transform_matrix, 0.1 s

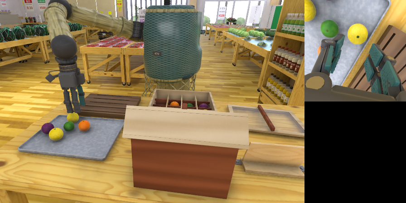R 837 -74 84, -1 1 -100, -89 -45 1, 52. Base. Camera 1325 508 423, -82 -39 -42, -44 90 0
matrix: 0.451 -0.892 -0.011 0.837 -0.892 -0.451 0.009 -0.074 -0.013 0.006 -1.000 0.084; gripper: 0.052
base: 0.000 0.000 0.000

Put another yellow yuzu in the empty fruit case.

matrix: 0.452 -0.892 -0.007 0.840 -0.892 -0.452 0.007 -0.077 -0.009 0.003 -1.000 0.074
